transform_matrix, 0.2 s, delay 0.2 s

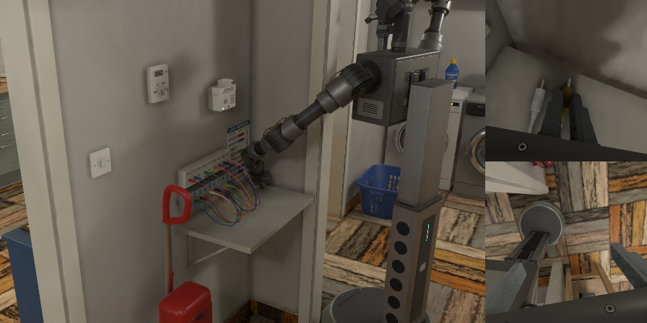R 280 -250 665, 0 0 -100, 34 -94 0, 110. L 577 232 17, 28 -58 -77, -91 -42 0, 10. Base. Camera -1040 1891 966, 69 -65 -34, -68 -73 0
right matrix: 0.939 0.343 0.000 0.280 0.343 -0.939 -0.003 -0.250 -0.001 0.003 -1.000 0.665; gripper: 0.110
left matrix: 0.321 -0.906 0.275 0.577 -0.695 -0.422 -0.582 0.232 0.643 -0.005 -0.766 0.017; gripper: 0.010
base: 0.000 0.000 0.000

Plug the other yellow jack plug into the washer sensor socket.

right matrix: 0.939 0.343 0.001 0.280 0.343 -0.939 -0.003 -0.250 0.000 0.003 -1.000 0.665
left matrix: 0.431 -0.825 0.365 0.565 -0.636 -0.565 -0.525 0.246 0.639 -0.006 -0.769 0.088; gripper: 0.000
